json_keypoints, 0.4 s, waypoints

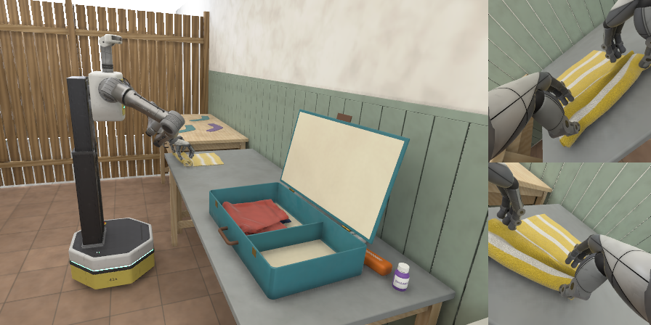R 502 -82 55, 15 7 -99, 98 13 16, 46, tips 13 20 134, 25 82 136, 6 82 135, -12 83 131. L 479 91 54, 15 -6 -99, -98 10 -16, 46, tips 13 -20 134, 25 -82 136, 6 -82 135, -11 -83 131. Base. Camera 185 -2140 685, 32 90 -30, 95 -32 5
{"right": {"points": [483.4, -90.4, 172.9, 469.2, -86.6, 49.3, 533.8, -77.9, 59.7], "thumb": [13.5, 19.7, 134.3], "index": [25.1, 81.7, 135.5], "middle": [6.4, 82.1, 135.3], "ring": [-11.5, 82.6, 131.3]}, "left": {"points": [460.3, 98.2, 172.0, 446.1, 94.3, 48.4, 511.3, 87.6, 58.9], "thumb": [13.5, -19.5, 134.2], "index": [25.1, -81.9, 135.6], "middle": [6.5, -82.4, 135.1], "ring": [-11.5, -82.9, 131.1]}, "base": [0.0, 0.0, 0.000]}

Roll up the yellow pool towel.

{"right": {"points": [426.0, -100.6, 135.1, 466.8, -87.0, 18.3, 519.8, -78.0, 56.4], "thumb": [13.8, 19.7, 134.3], "middle": [6.3, 81.9, 135.3], "ring": [-11.5, 82.4, 131.5]}, "left": {"points": [400.2, 105.6, 133.9, 441.7, 93.4, 17.1, 495.3, 86.0, 55.8], "thumb": [13.9, -19.3, 134.2], "index": [25.1, -82.1, 135.6], "middle": [6.4, -82.4, 135.1], "ring": [-11.4, -83.0, 131.1]}, "base": [0.1, 0.0, 0.000]}
